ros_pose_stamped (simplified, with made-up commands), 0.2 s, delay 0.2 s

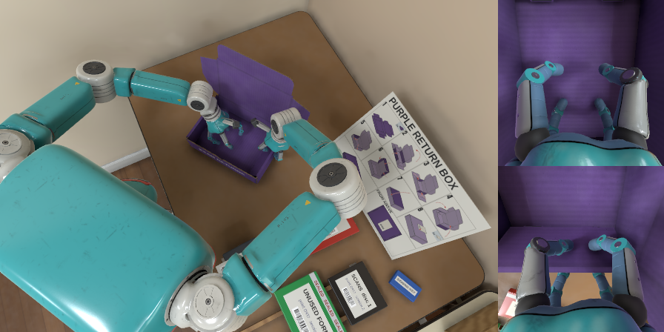R 502 -152 52, 1 11 -99, 73 -68 -7, 33, tips 0 -24 120, 24 0 120, 0 23 120, -22 0 120. L 464 6 27, 1 -40 -91, -70 -66 28, 70, tips 0 42 123, 41 0 123, 0 -42 123, -42 0 123. Base. Camera 122 -297 1018, 28 18 -94, 53 -85 -1
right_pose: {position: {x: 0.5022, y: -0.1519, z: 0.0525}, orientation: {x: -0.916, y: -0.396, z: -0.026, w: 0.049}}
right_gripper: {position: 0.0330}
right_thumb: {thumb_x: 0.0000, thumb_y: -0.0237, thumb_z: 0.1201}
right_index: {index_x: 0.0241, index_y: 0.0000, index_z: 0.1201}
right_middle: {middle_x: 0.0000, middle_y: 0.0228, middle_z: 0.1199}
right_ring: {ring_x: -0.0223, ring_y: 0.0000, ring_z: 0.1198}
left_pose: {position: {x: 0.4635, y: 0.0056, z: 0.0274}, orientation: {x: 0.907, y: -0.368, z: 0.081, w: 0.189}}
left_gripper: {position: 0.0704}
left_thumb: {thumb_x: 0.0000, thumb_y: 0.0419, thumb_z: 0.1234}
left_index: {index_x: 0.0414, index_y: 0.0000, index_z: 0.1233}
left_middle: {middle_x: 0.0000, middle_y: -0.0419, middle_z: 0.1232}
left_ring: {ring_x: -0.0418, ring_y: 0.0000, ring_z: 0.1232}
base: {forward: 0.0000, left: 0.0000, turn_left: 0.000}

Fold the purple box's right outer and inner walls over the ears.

right_pose: {position: {x: 0.5024, y: -0.1498, z: 0.0414}, orientation: {x: -0.917, y: -0.397, z: -0.014, w: 0.030}}
right_gripper: {position: 0.0439}
right_thumb: {thumb_x: 0.0000, thumb_y: -0.0300, thumb_z: 0.1222}
right_index: {index_x: 0.0279, index_y: 0.0000, index_z: 0.1219}
right_middle: {middle_x: 0.0000, middle_y: 0.0283, middle_z: 0.1221}
right_ring: {ring_x: -0.0287, ring_y: 0.0000, ring_z: 0.1220}
left_pose: {position: {x: 0.4617, y: 0.0070, z: 0.0135}, orientation: {x: 0.907, y: -0.366, z: 0.079, w: 0.195}}
left_gripper: {position: 0.0914}
left_thumb: {thumb_x: 0.0000, thumb_y: 0.0420, thumb_z: 0.1233}
left_index: {index_x: 0.0416, index_y: 0.0000, index_z: 0.1233}
left_middle: {middle_x: 0.0000, middle_y: -0.0621, middle_z: 0.1229}
left_ring: {ring_x: -0.0587, ring_y: 0.0000, ring_z: 0.1232}
base: {forward: 0.0000, left: 0.0000, turn_left: -0.001}
